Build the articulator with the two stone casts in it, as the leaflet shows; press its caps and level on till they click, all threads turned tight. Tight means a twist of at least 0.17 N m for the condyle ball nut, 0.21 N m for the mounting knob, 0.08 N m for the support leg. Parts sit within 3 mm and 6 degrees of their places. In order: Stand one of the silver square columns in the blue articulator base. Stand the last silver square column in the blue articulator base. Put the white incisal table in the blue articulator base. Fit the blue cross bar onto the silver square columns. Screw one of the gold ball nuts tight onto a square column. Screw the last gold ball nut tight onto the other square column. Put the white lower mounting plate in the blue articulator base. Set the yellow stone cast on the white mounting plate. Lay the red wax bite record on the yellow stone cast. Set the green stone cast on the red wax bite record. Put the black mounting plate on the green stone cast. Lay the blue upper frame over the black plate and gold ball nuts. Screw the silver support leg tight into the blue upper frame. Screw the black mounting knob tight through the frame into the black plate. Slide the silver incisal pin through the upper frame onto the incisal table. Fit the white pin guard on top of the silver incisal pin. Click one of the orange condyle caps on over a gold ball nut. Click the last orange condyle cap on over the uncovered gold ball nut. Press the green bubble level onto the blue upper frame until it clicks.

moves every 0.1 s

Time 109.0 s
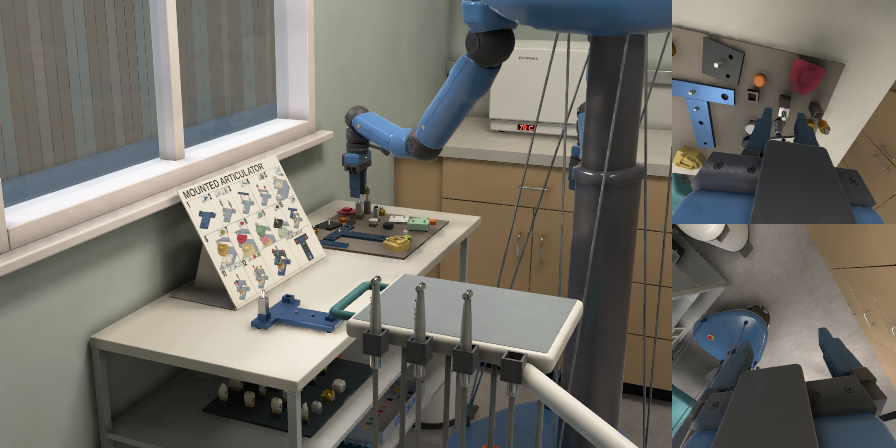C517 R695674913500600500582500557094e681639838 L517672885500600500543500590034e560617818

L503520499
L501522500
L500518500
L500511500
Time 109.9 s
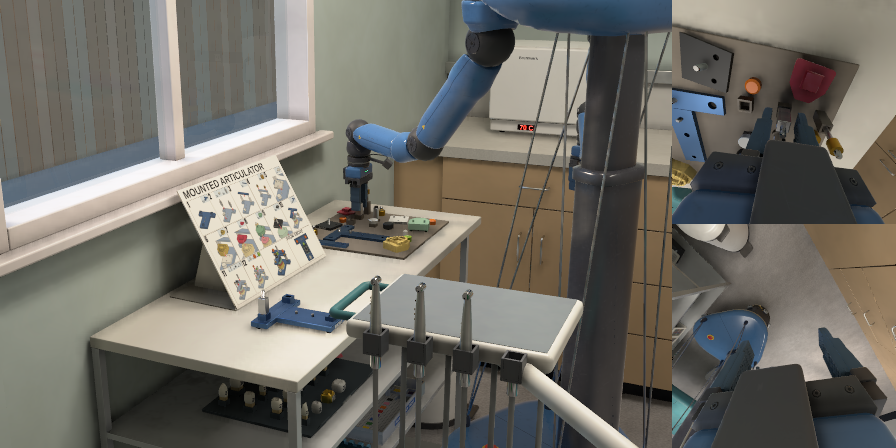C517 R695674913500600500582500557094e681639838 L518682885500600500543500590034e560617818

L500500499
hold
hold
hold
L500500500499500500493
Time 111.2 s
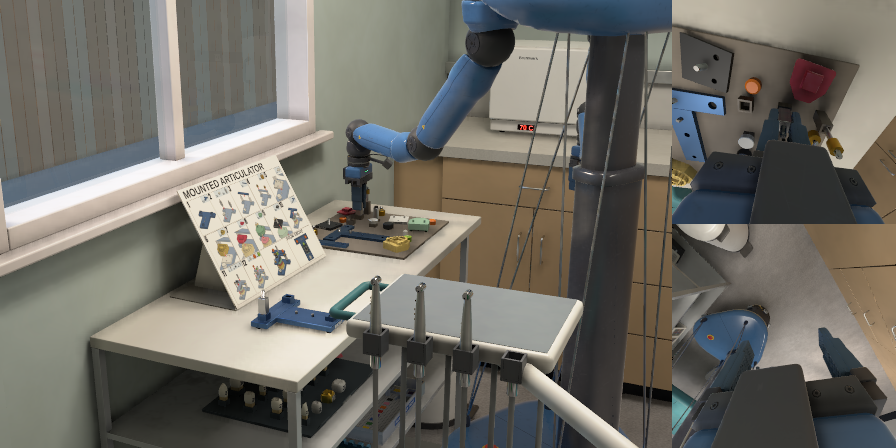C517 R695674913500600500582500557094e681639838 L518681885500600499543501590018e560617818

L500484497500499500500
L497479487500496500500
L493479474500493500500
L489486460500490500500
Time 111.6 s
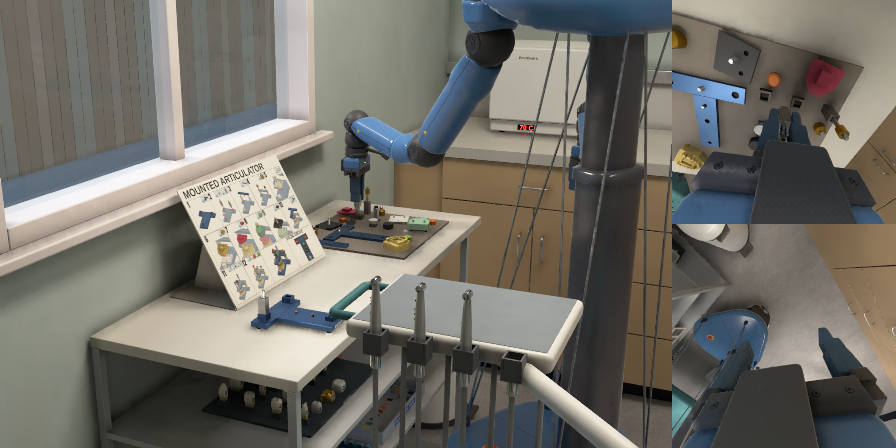C517 R695674913500600500582500557094e681639838 L516673877500600500536500593018e561621813

L487493451500488500500
L486497447500486500500
L486499447499486499500
L486500447499486499500
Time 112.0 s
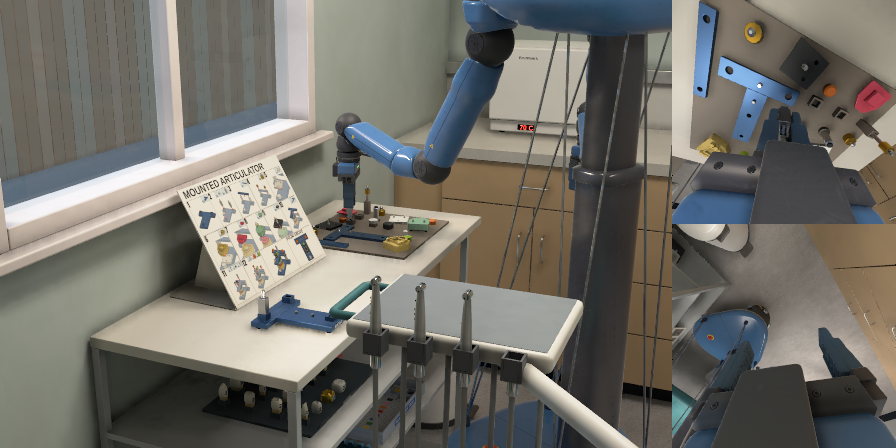C517 R695674913500600500582500557094e681639838 L510672854501600500516500599018e563629799

L486500447500486500500
L486499447500486501500
L486499447499486500500
L486500447499486500500
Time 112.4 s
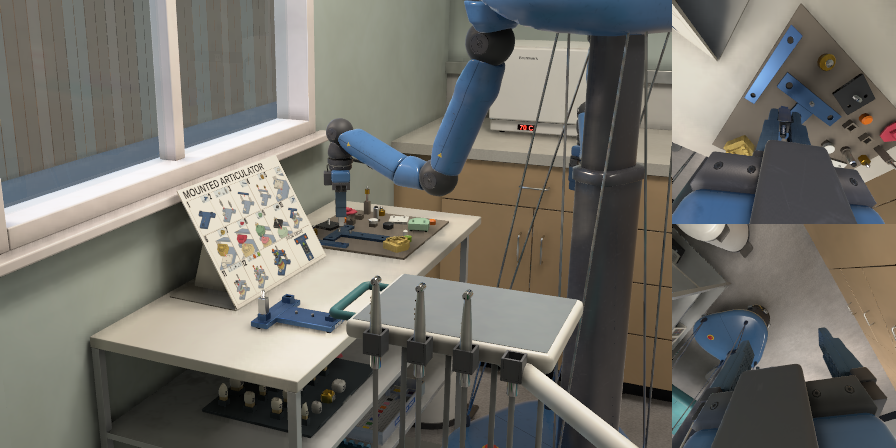C517 R695674913500600500582500557094e682639838 L503671830500600500494500600018e566633787

L486500447499486500500
L486499447499486500500
L486499447500486500500
L486499448500486500500
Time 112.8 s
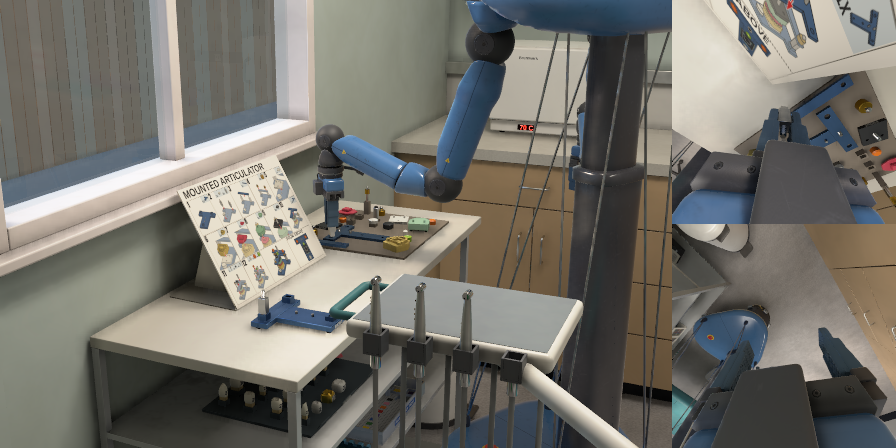C517 R695674913500600500582500557094e682639838 L498671809501600500475500597018e568635778

L486499447499486500500
L485499447499486501500
L485499447499486501500
L486499447499486500500
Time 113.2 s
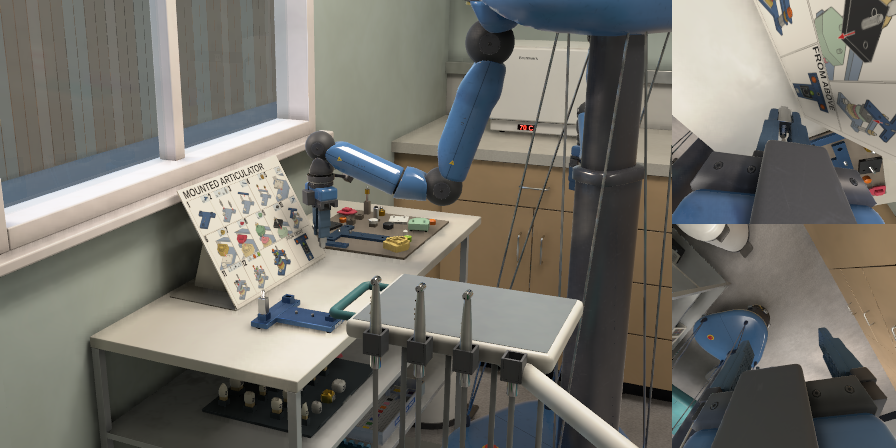C517 R695674913500600500582500557094e681639838 L492671786500600500455500589018e567635772

L486498448499487500500
L485499447500487500500
L485499447500486500500
L485498447499486501500
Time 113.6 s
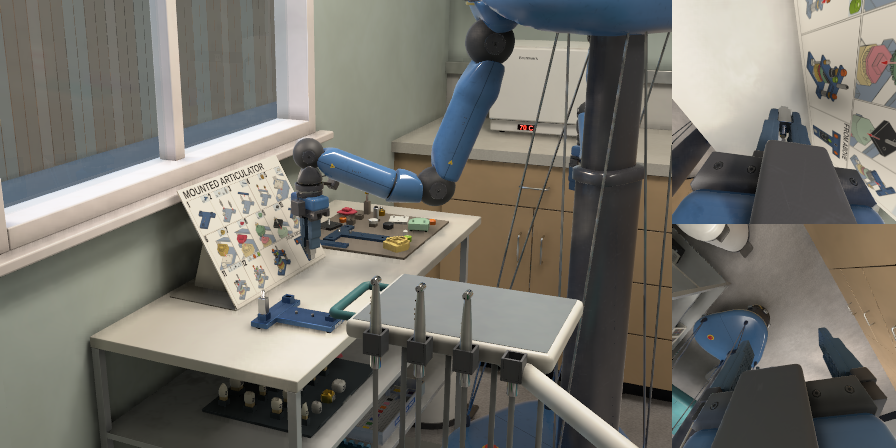C517 R695674913500600500582500557094e682639838 L485671759501600500435500576018e562634766

L486499447499486501500
L486499448499486500500
L485498448499486500500
L486498447500486500500
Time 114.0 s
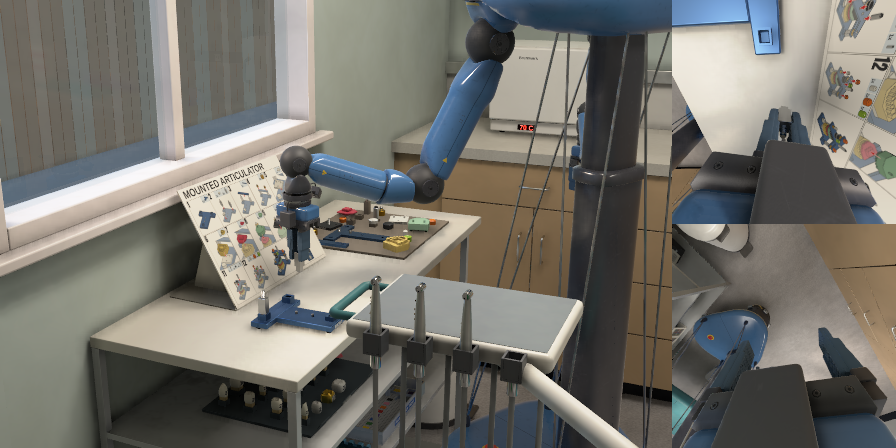C517 R695674913500600500582500557094e682639838 L478671736501600500420501560018e554630758

L486499449500487500500
L488499455499489501500
L490498463499490501500
L493498474499493500500
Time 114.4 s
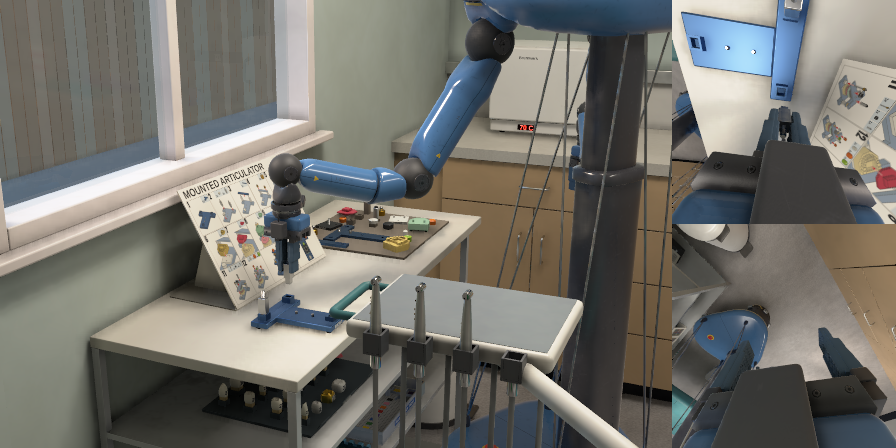C517 R695674913500600500582500557094e682639838 L473670717500600500411500546018e546624749

L495498483499496500500
L497499491500497500500
L499499496
hold
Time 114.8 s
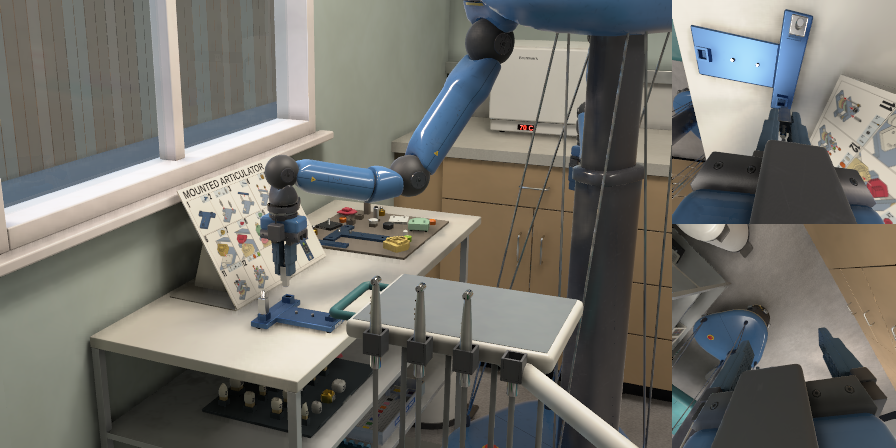C517 R695674913500600500582500557094e682639838 L472670713501600500409501543018e544622746

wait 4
L500499501
hold
hold
L500500500
hold
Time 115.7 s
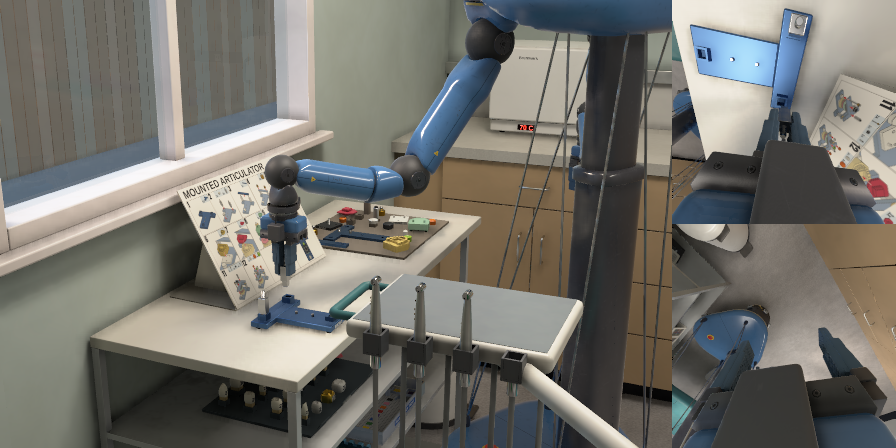C517 R695674913500600500582500557094e681639838 L472670713501600500410501543018e544622746

L500500500
L502504499
L504509499
L503510499
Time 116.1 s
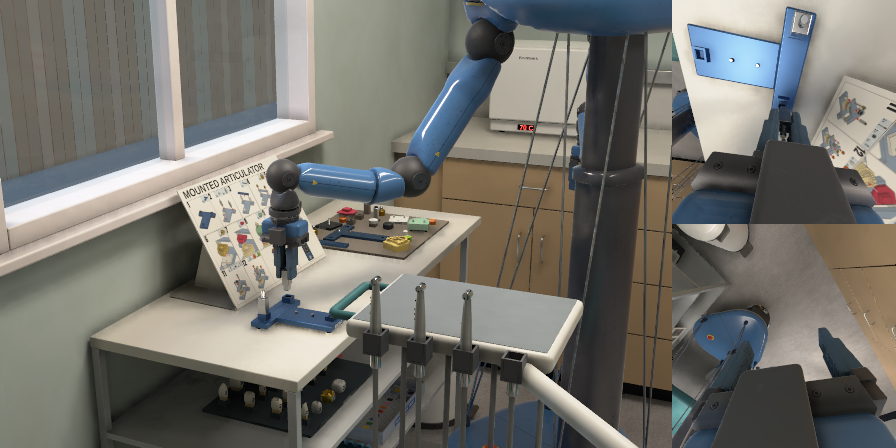C517 R695674913500600500582500557094e681639838 L473673713501600500410501543018e545623746

L502508499
L501506499500500501500
L500506500
L500506500
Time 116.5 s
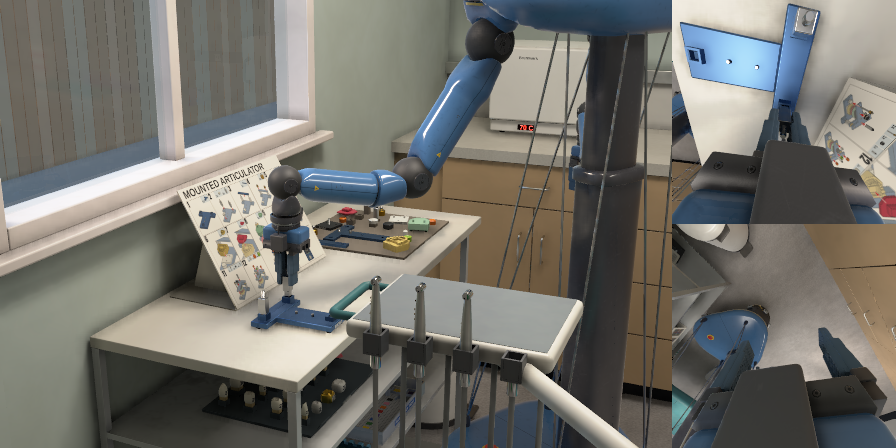C517 R695674913500600500582500557094e681639838 L473676713500600500410500543018e546623747

L500507500
L500508500
L500507500
L500504500
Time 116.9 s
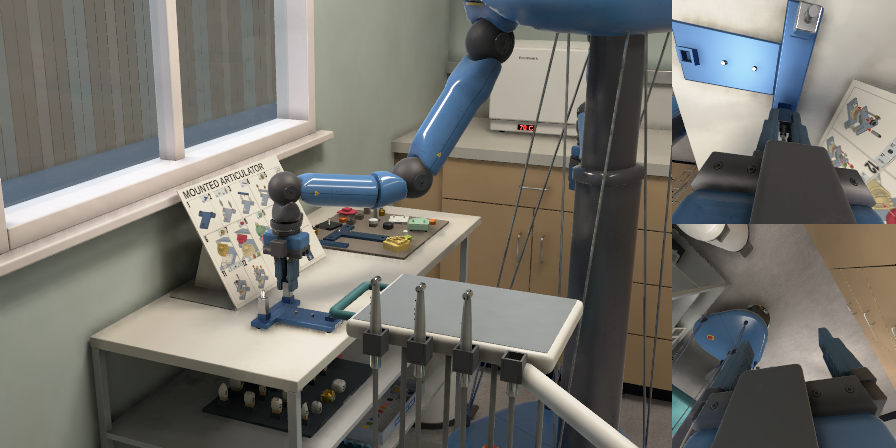C517 R695674913500600500582500557094e681639838 L473680713500600500410500543018e546624747

L500501500
hold
hold
L500501500501500500516
hold
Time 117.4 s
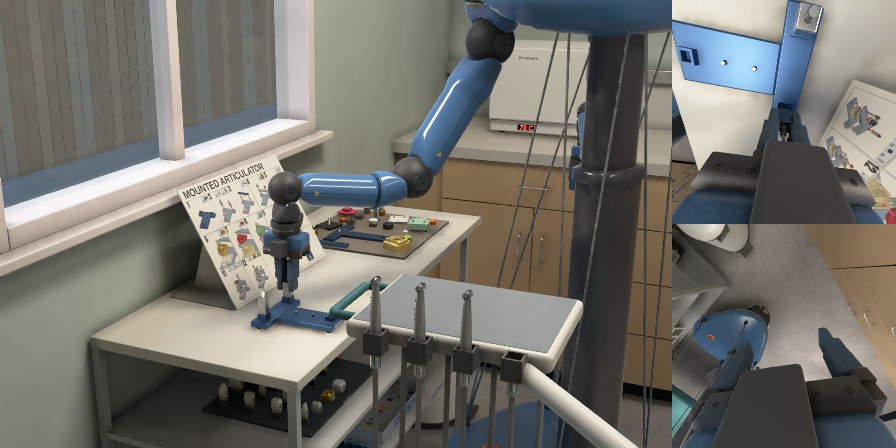C517 R695674913500600500582500557094e681639838 L473680713500600501410500543018e546623747

L500501500500500500500
hold
hold
L500500500
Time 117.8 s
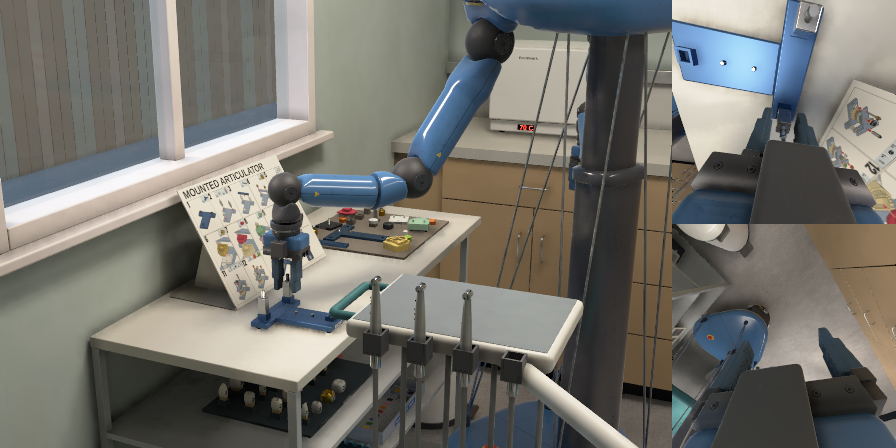C517 R695674913500600500582500557094e681639838 L473680713500600500410500543034e546624747

L500495500
L500487500
L501477502500501500500
L502467506500502500500
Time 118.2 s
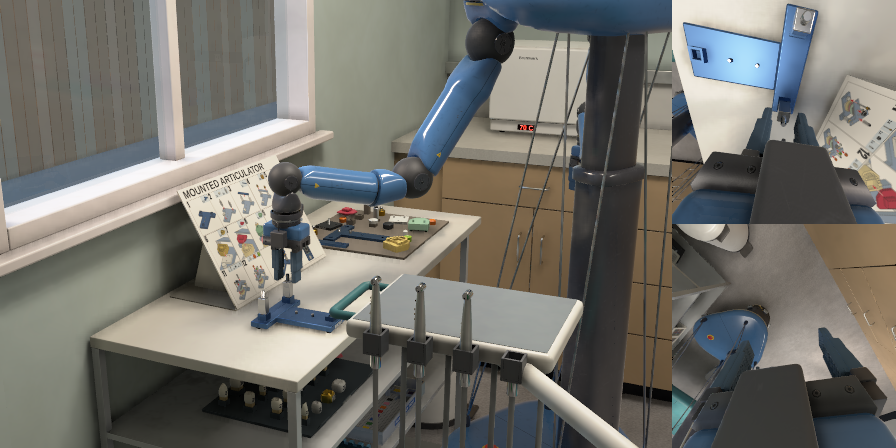C517 R695674913500600500582500557094e681639838 L474674713500600500410500543034e546624747

L504470519500505500500
L507484538500510499500
L509496550500514499506
L510502553500515500500
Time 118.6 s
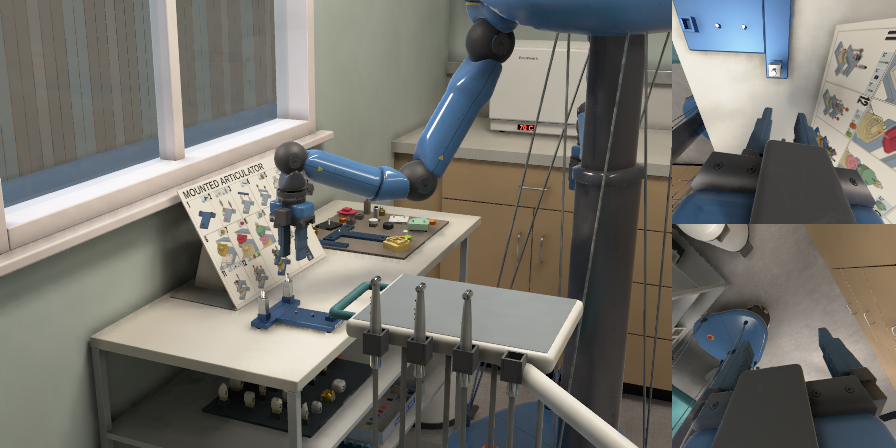C517 R695674913500600500582500557094e681639838 L476666728500600500417500555034e549627753

L511504553500515500500
L510505552500516499500
L511505552501515499500
L511505552501515500500
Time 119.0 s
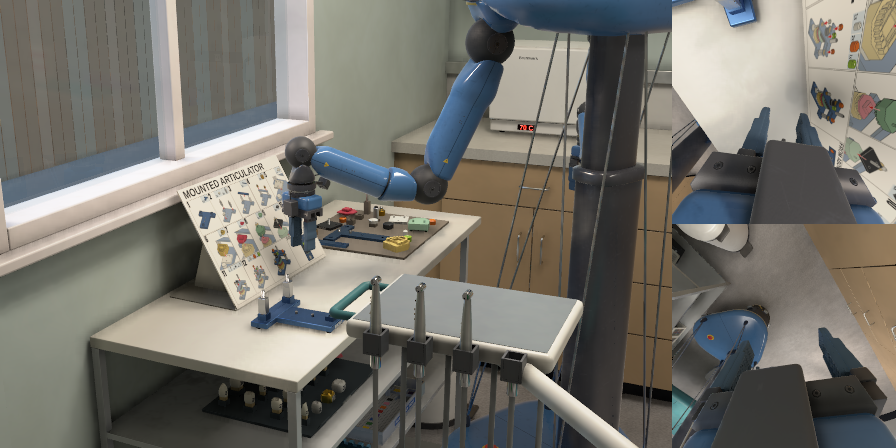C517 R695674913500600500582500557094e681639838 L481668751500600500432500573040e557632763

L512505552501515500500
L513505552500515500500
L514505551500515500500
L515505550501515500500
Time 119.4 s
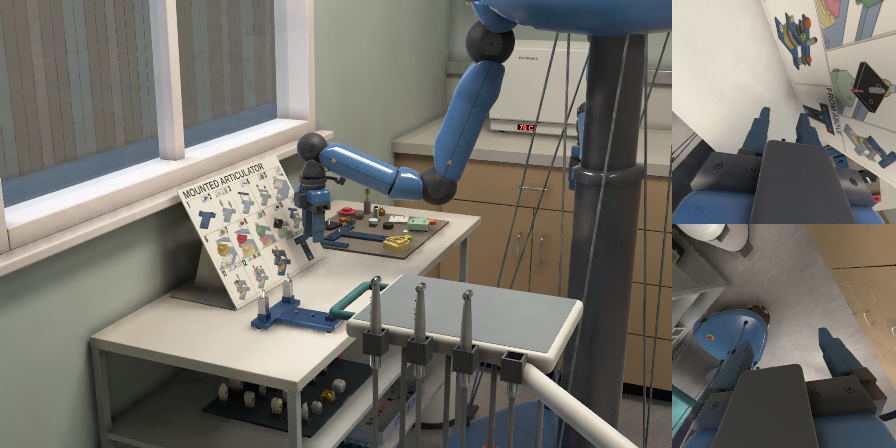C517 R695674913500600500582500557094e681639838 L488670778500600499454501589040e563634770

L516505550501515500500
L516504550501515500500
L517505550500515499500
L518505550500514500500
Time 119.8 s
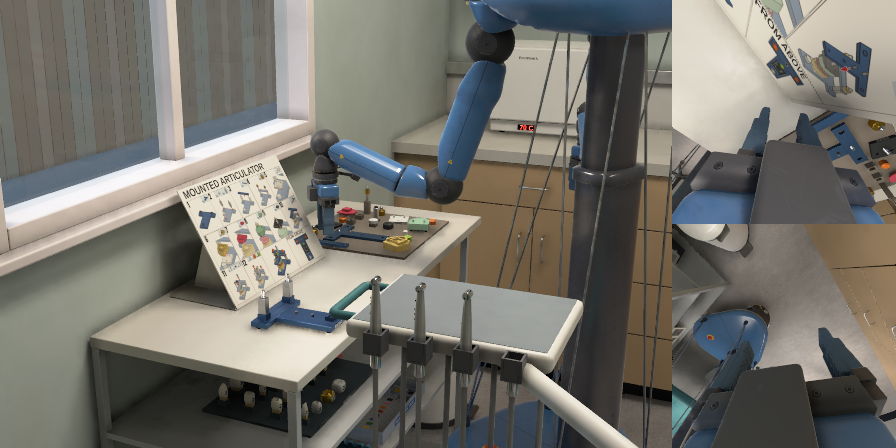C517 R695674913500600500582500557094e681639838 L494672797500600499473501596040e568635775

L520505549501514500500
L521504549501515500500
L522504548501515500500
L523504547501514499500
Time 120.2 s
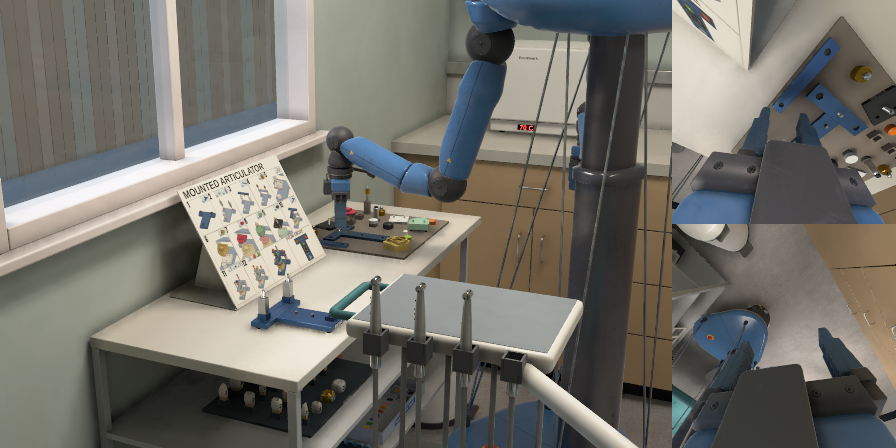C517 R695674913500600500582500557094e681639838 L505675822500600500498500600040e571636780

L524505547500514499500
L524505547500515500500
L524504547501515500500
L525504547501514500500
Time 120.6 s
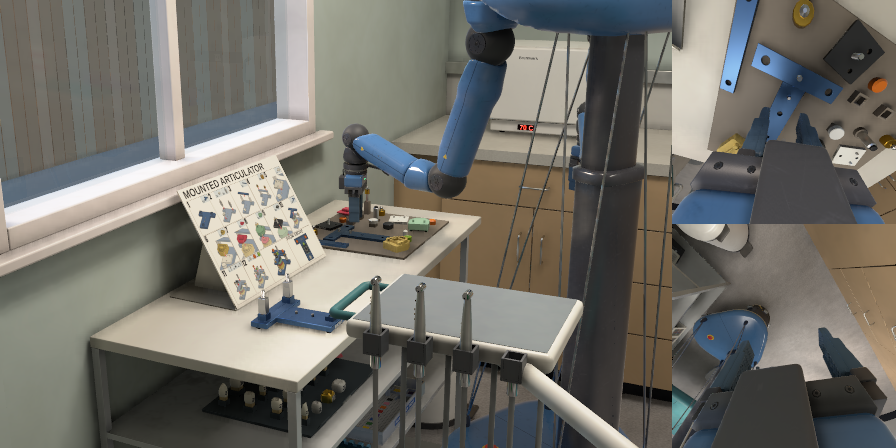C517 R695674913500600500582500557094e681639838 L516677843500600499521501598040e572635787

L524504546501514500500
L523505543501513500500
L520505537500511500500
L515506529500509500500
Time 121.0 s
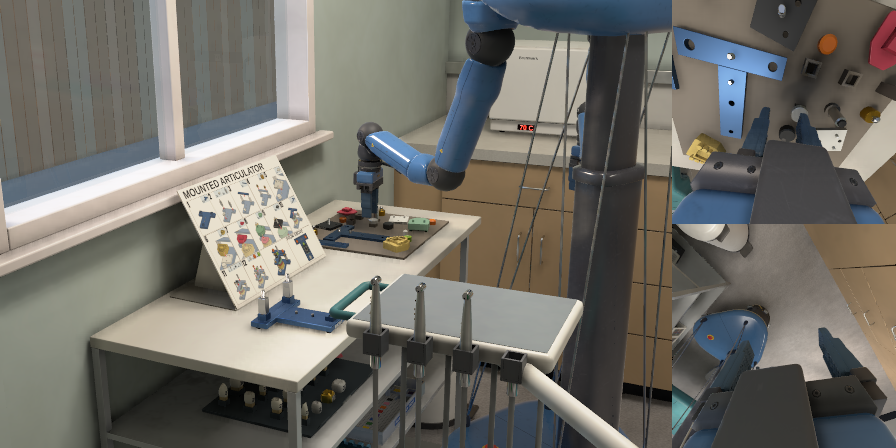C517 R695674913500600500582500557094e681639838 L526679861499600499539501592040e572632796

L509506519501506499500
L505506510501503499500
L502504504
L501502501
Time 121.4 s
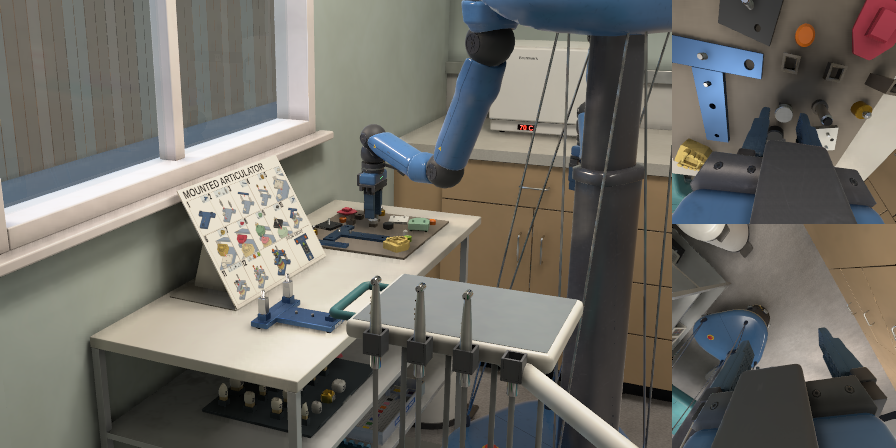C517 R695674913500600500582500557094e681639838 L528682865500600500543500590040e572631799

L500501500
hold
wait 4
L501500499
hold
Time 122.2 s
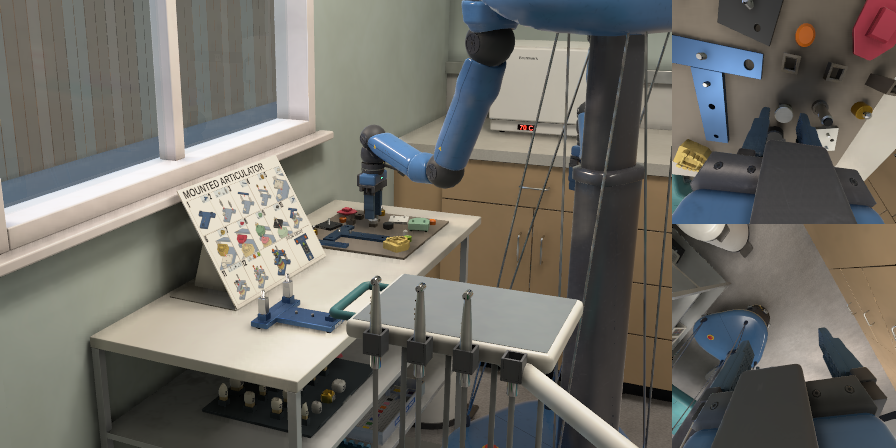C517 R695674913500600500582500557094e681639838 L528682865500600500543500590040e572631799

hold
hold
L499505500
L499511501
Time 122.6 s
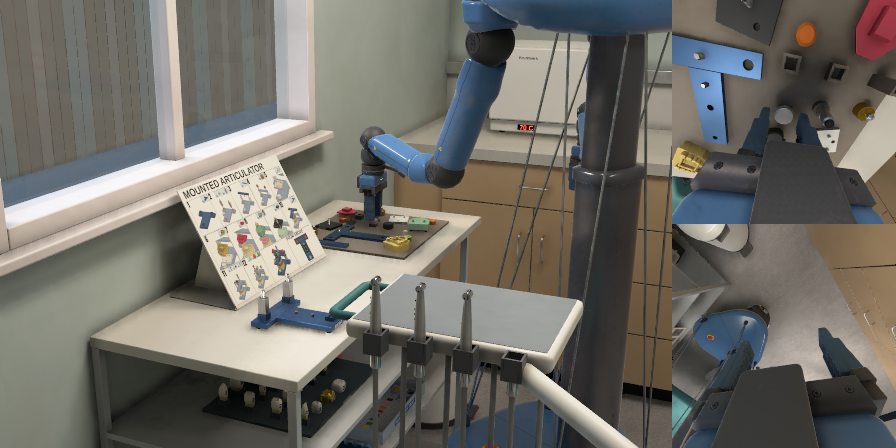C517 R695674913500600500582500557094e681639838 L528683865500600500543500590040e572631799

L500511501
L500508500
hold
L500501500
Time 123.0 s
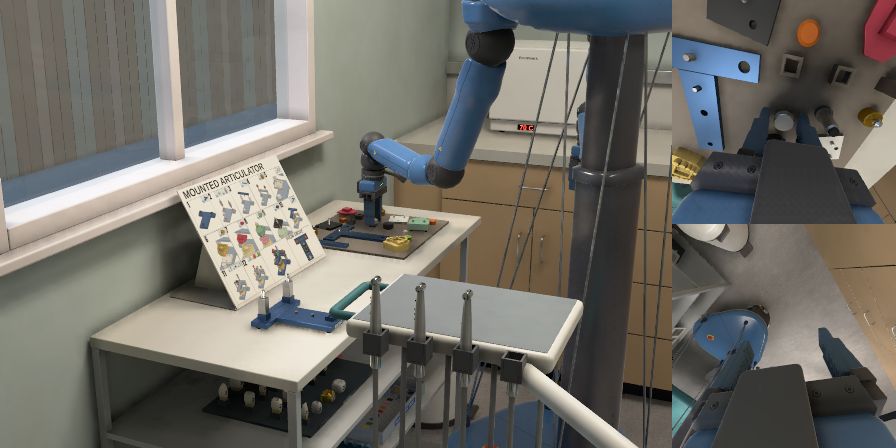C517 R695674913500600500582500557094e681639838 L528687865500600500543500590040e572631799

L500500500500501500482
hold
hold
hold
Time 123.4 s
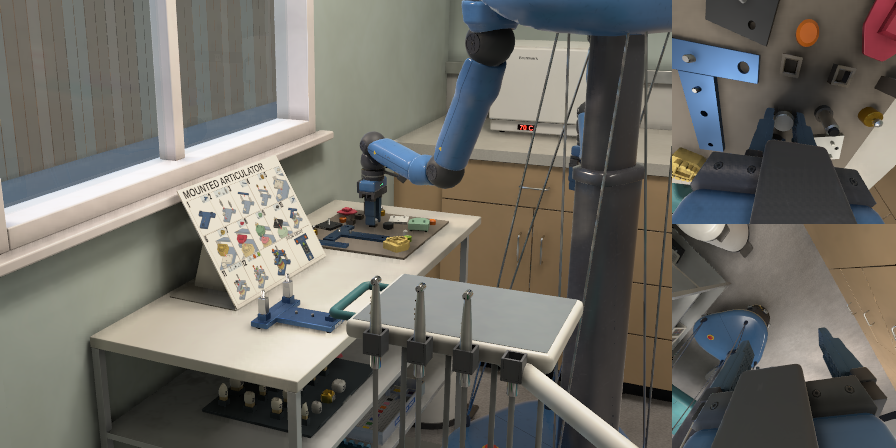C517 R695674913500600500582500557094e681639838 L528687865500600500544500590027e572631799

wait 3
L500500500500500500494
hold
hold
L500491500
L500482499500499500500
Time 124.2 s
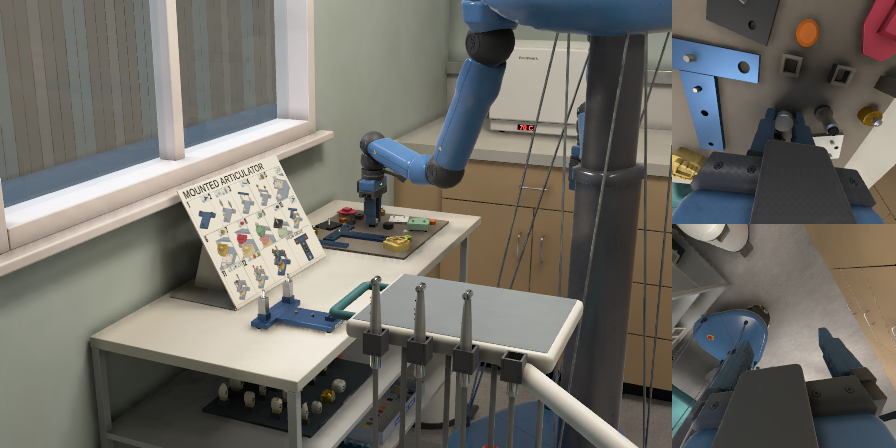C517 R695674913500600500582500557094e681639838 L528685865500600500543500590027e572631799

L499474491500497500500
L497470480500495500500
L494476466500492500500
L492486454500489500500
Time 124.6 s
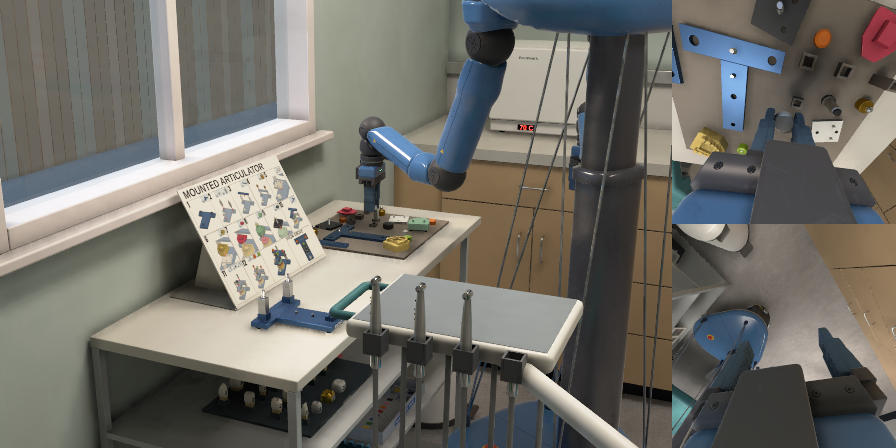C517 R695674913500600500582500557094e681639838 L526674857500600500536500593027e573633794

L492494449499487500500
L491499447499486500500
L491501447499486500500
L492502447499487500500
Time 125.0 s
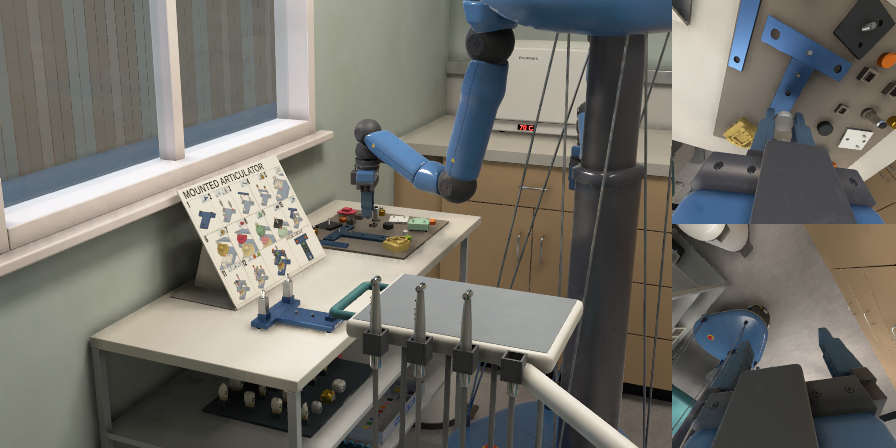C517 R695674913500600500582500557094e681639838 L522673834500600500516500599027e578637781

L491502447499487500500
L491501447500487500500
L491501447500487500500
L491502447499486500500
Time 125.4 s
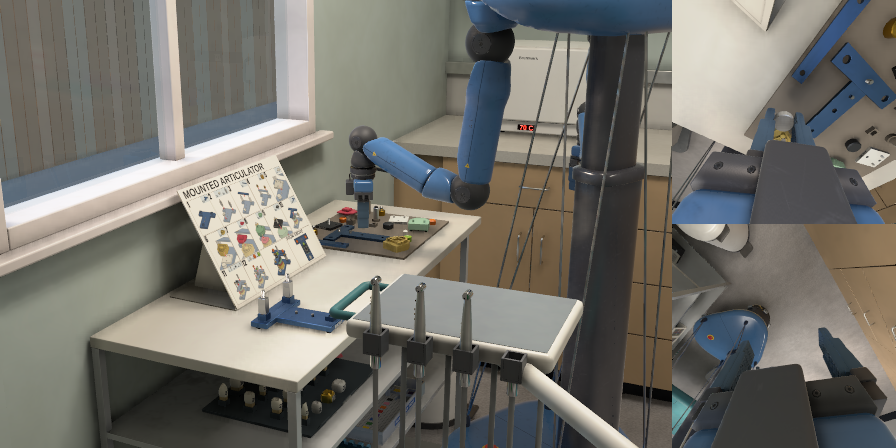C517 R695674913500600500582500557094e682639838 L518673810500600501497499600027e585639772

L491502447499486500500
L491501447499487500500
L491501448499487500500
L491502447499487500500
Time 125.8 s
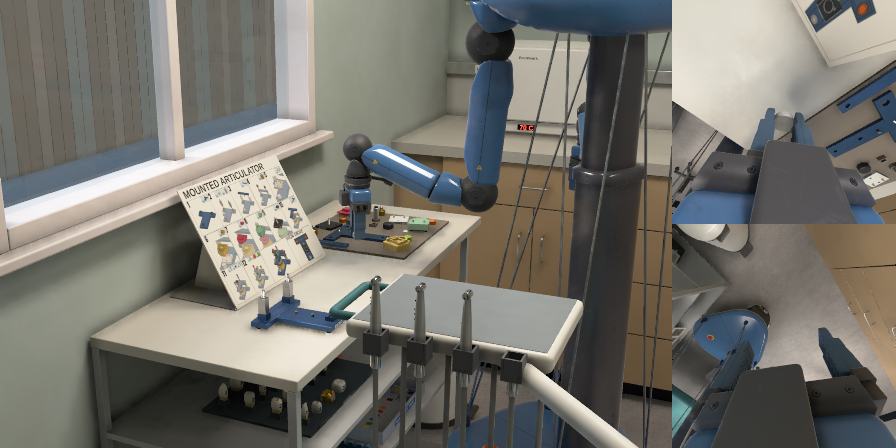C517 R695674913500600500582500557094e682639838 L514673787500600501476499597027e589639769

L491502447499487500500
L491501447499486500500
L491501447499486500500
L491501447499487500500
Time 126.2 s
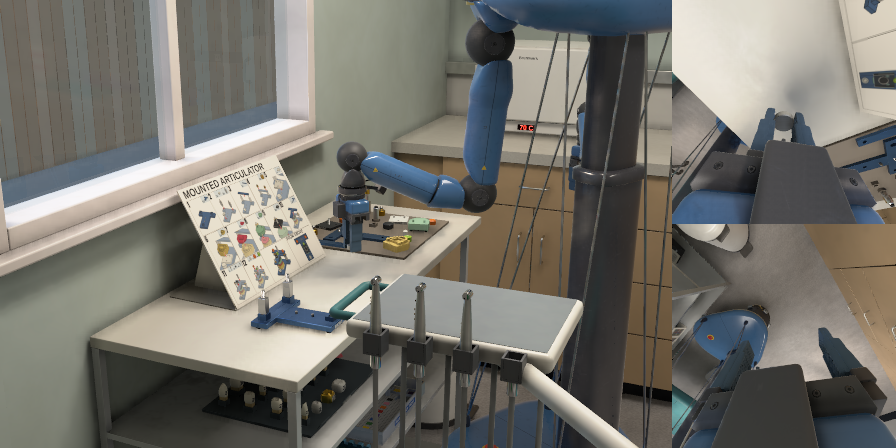C517 R695674913500600500582500557094e682639838 L511674766500600501459499591027e587639768

L490501447499487500500
L490501447499487500500
L490502446499487500500
L491502447499486500500
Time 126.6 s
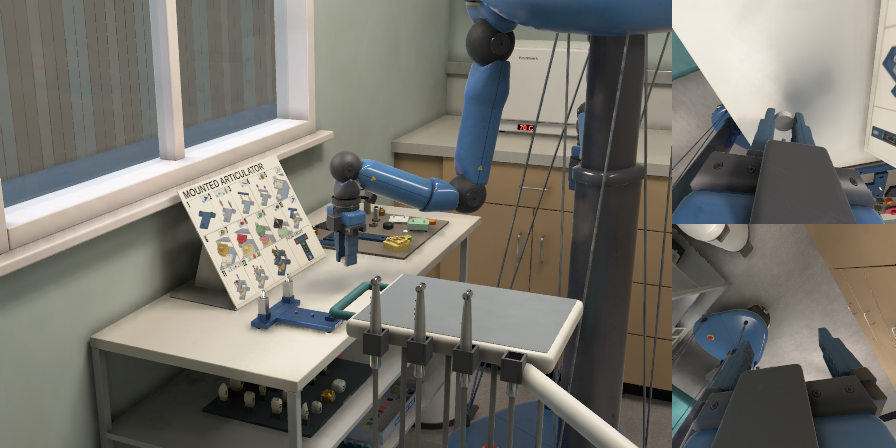C517 R695674913500600500582500557094e682639838 L507675743500600501441499581027e579638764

L491501447499486500500
L491501447499487500500
L490501447499487500500
L490501447499487500500
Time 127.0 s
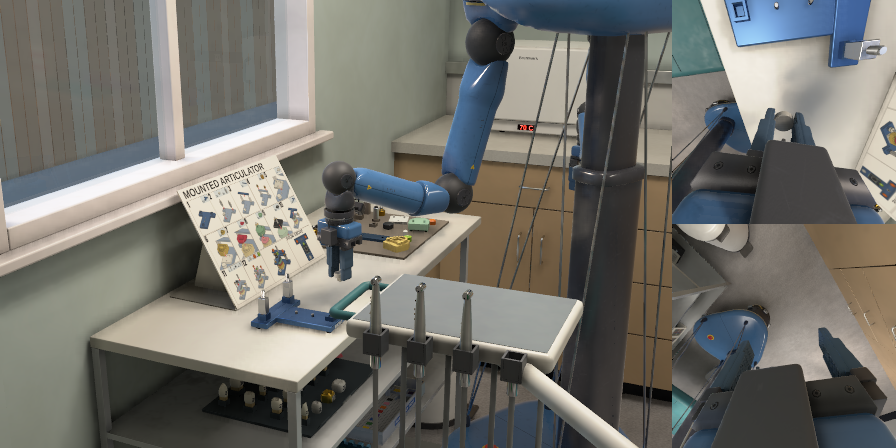C517 R695674913500600500582500557094e682639838 L503675717500600500424500565027e570635755

L491500447499487500500
L491500449499487501500
L492500456500489501500
L494500464500491500500
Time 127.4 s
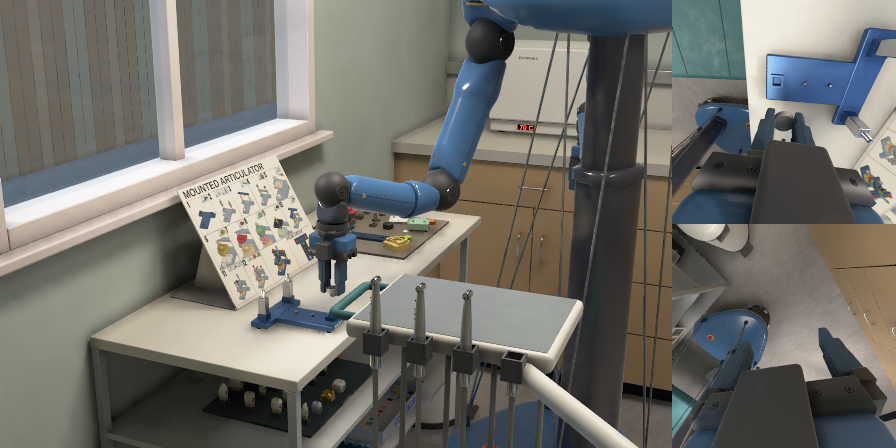C517 R695674913500600500582500557094e681639838 L499676695500600501413499550027e561630744

L496500474499493500500
L497500484499496500500
L498500491499498500500
L499499496
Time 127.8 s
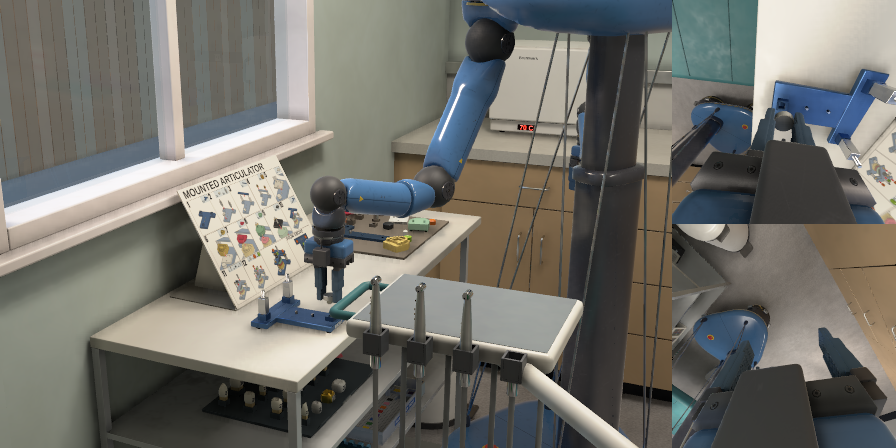C517 R695674913500600500582500557094e682639838 L497676687500600500410500543027e558627739

hold
L500500499
hold
hold
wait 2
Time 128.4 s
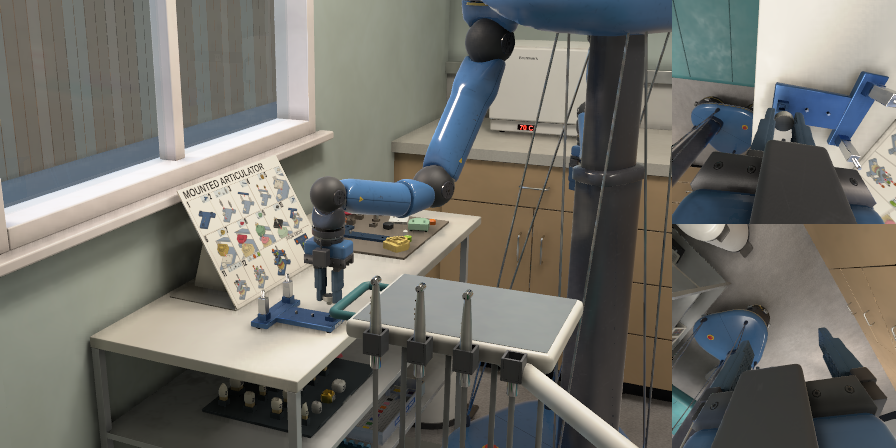C517 R695674913500600500582500557094e681639838 L497676686500600500410500543027e557627738

L499499501
hold
hold
hold
L502506500501499502500
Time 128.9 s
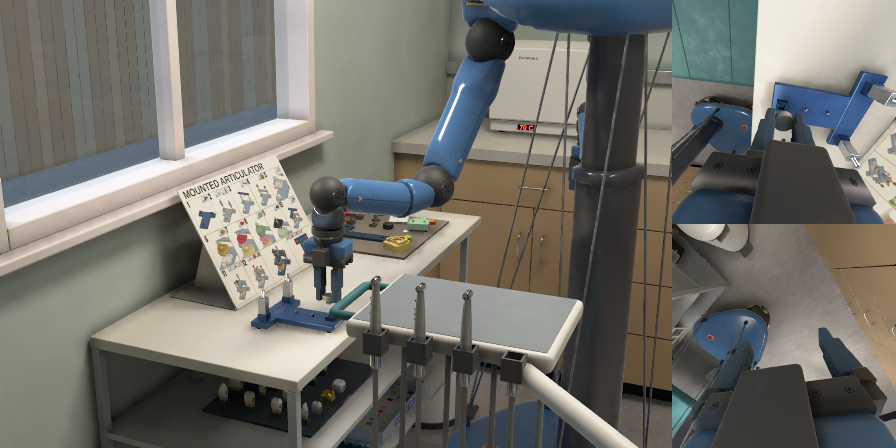C517 R695674913500600500582500557094e681639838 L497676687500600500410500543027e557627738

L503511499501499503500
L502512499501499502500
L501510500
L501507500
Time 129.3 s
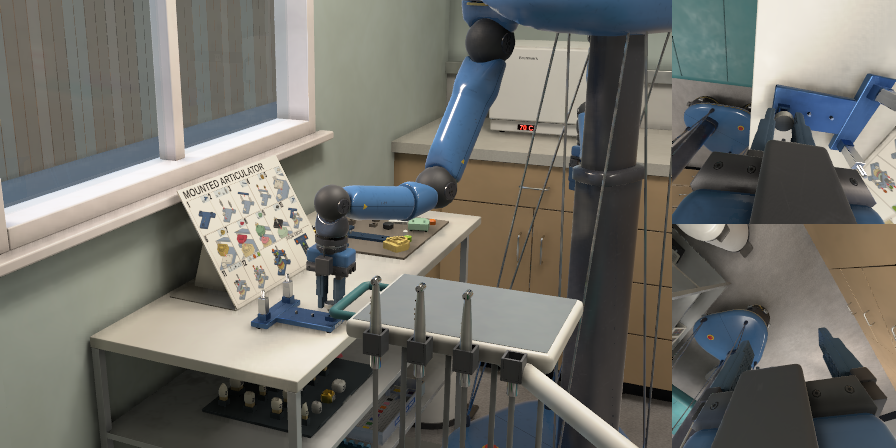C517 R695674913500600500582500557094e681639838 L498680686497600501409497542027e559628739

L500505500
L500506500
L500507500
L500507500
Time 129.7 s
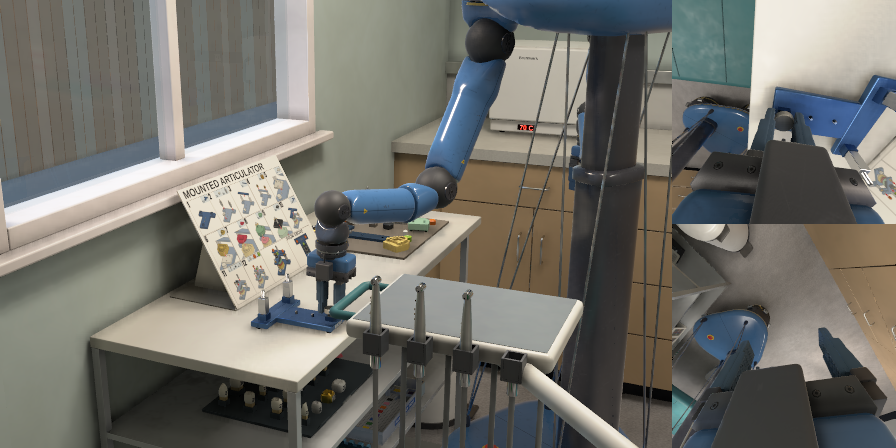C517 R695674913500600500582500557094e681639838 L498683686497600501409497542027e559628739

L500506500
hold
L500501500
hold
hold
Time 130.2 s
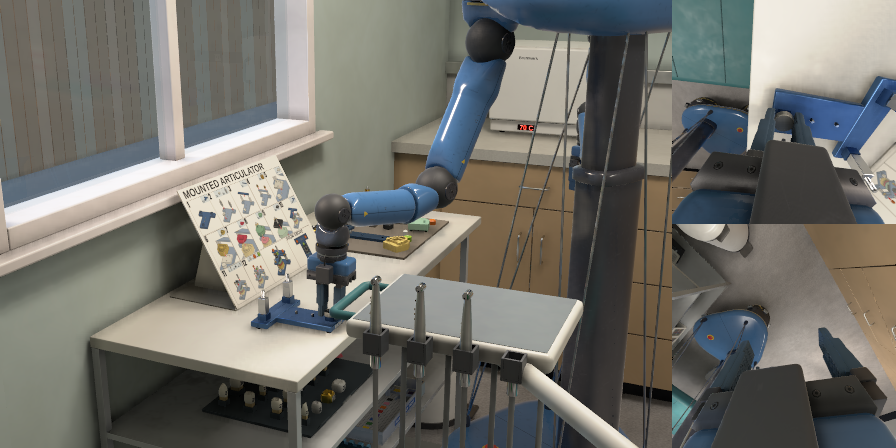C517 R695674913500600500582500557094e681638838 L498685686497600501409497542027e559628739

L500501500500500500513
hold
hold
hold
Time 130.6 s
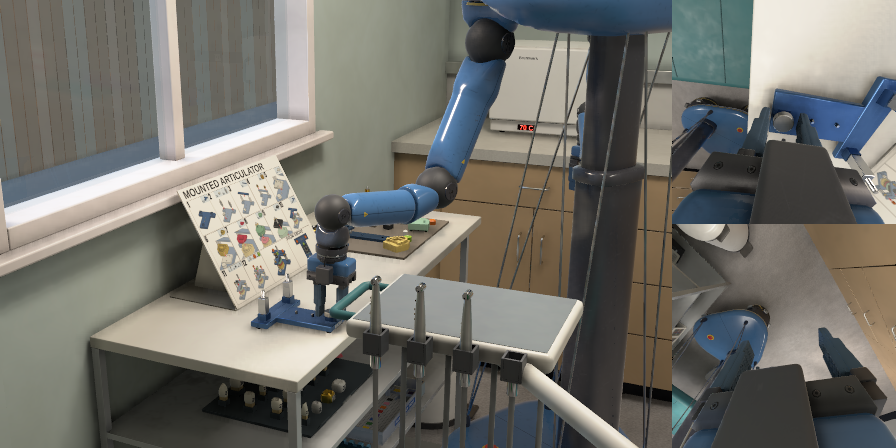C517 R695674913500600500582500557094e681639838 L498685686497600501409497542040e559628739

L500495500
L501487500
L501478505500502500500
L500469514500505500500
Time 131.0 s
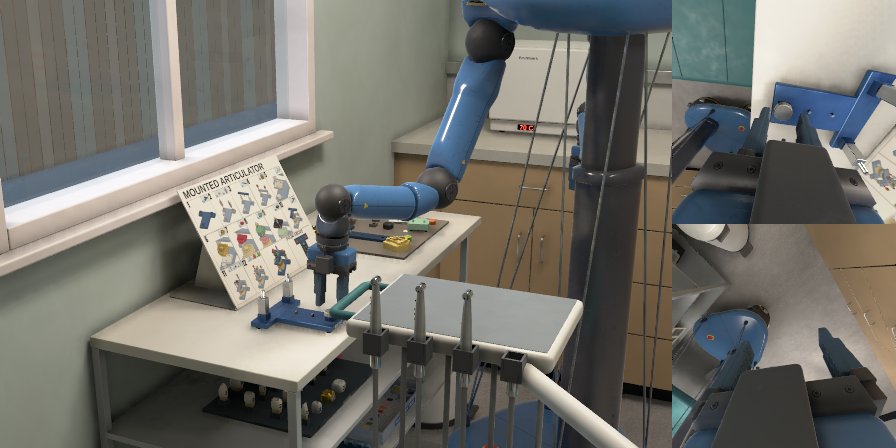C517 R695674913500600500582500557094e681639838 L498680687497600501410497543040e560628740

L500472528500510500500
L501484543500515500500
L501495551500517499496
L501502553500518499500
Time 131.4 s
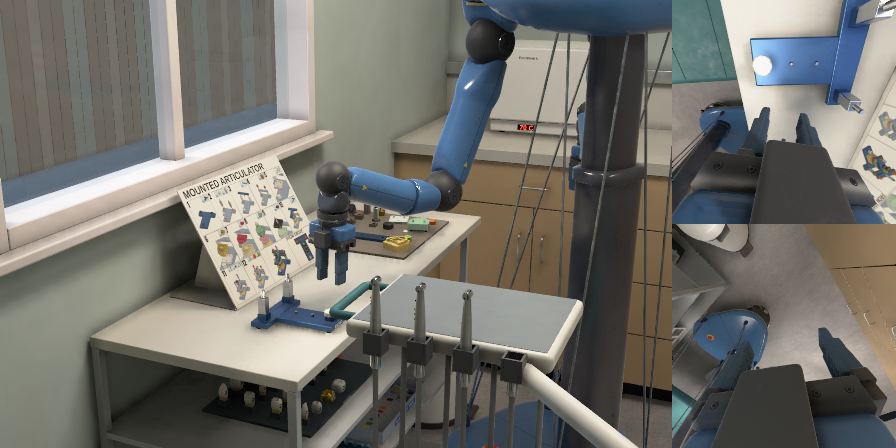C517 R695674913500600500582500557094e681639838 L498672707497600501422498563040e563632748

L501505554500518500500
L501506553500518500500
L501505552500518500500
L502505553501518499500
